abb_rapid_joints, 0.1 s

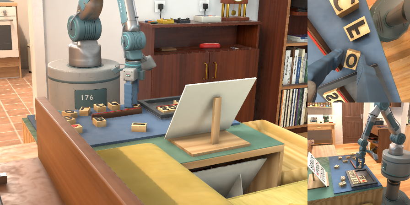R joints -16 31 127 0 21 -39, 435 115 34, 0 0 -100, -82 57 0, 41. Torso joints 65. Base. Camera 2029 -358 515, -91 32 -28, 33 94 2
MoveAbsJ [-16.0,31.1,127.2,-0.4,21.5,-38.6], vmax, fine, tool0;
g_MoveTo 40.9;
Set_torso [64.6];
Set_base [0.0,0.0,0.0];

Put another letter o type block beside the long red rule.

MoveAbsJ [-16.0,31.3,127.3,-0.4,21.1,-38.6], vmax, fine, tool0;
Set_base [0.0,0.1,0.0];
